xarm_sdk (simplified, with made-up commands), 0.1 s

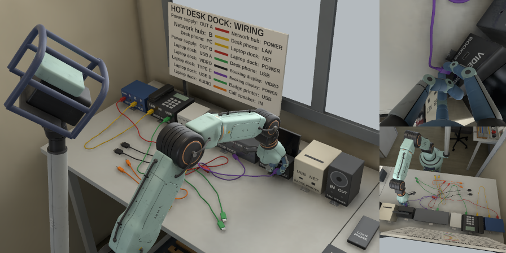R 627 -79 44, 26 -2 -96, 96 -1 26, 19, tips 0 28 102, 12 3 148, -11 4 148. Base. Camera -501 -759 1179, 59 56 -58, 65 -76 -7
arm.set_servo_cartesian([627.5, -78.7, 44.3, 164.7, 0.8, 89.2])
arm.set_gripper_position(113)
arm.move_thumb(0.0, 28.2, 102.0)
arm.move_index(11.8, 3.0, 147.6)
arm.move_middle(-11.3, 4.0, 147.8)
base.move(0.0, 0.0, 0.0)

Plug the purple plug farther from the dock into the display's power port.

arm.set_servo_cartesian([628.4, -77.6, 44.3, 164.2, 0.7, 87.7])
arm.set_gripper_position(25)
arm.move_thumb(0.0, 28.3, 101.9)
arm.move_index(-8.4, 1.3, 137.7)
arm.move_middle(8.9, 3.2, 137.9)
base.move(0.0, 0.1, 0.0)
